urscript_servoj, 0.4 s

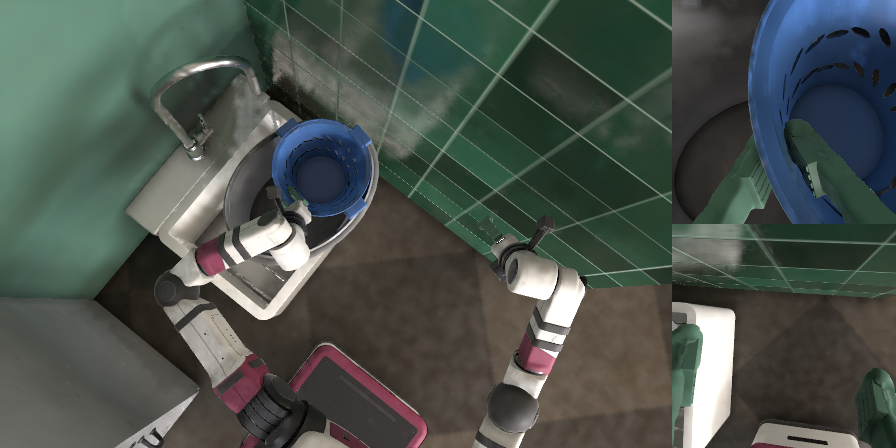R joints 104 5 22 -157 99 -144, 603 39 748, 31 14 -94, -17 -96 -20, 100. L joints 14 81 114 -131 90 98, 433 462 596, 48 45 -75, 87 -35 35, 4. Torso joints 321. Camera 297 239 1917, 11 7 -99, 62 -79 1
servoj([1.8068, 0.0941, 0.3786, -2.7414, 1.7306, -2.5214]) # right
rq_move(0) # right
servoj([0.2467, 1.4209, 1.9816, -2.2851, 1.5743, 1.7101]) # left
rq_move(246) # left
set_torso([0.321])

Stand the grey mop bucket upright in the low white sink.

servoj([1.7959, 0.0949, 0.4051, -2.7419, 1.7446, -2.5167]) # right
servoj([0.1283, 1.5044, 1.9260, -2.2067, 1.3744, 1.7492]) # left
rq_move(255) # left
